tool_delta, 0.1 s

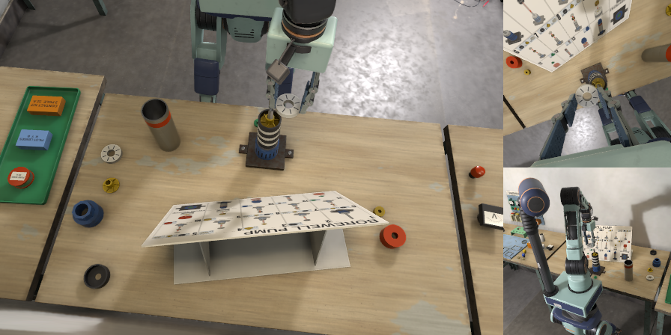R 79 533 376, 1 100 0, -98 1 22, 47. Base. Camera 784, 1 92 40, 100 -1 0

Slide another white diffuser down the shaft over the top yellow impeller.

R497530504499499498496 B500500500
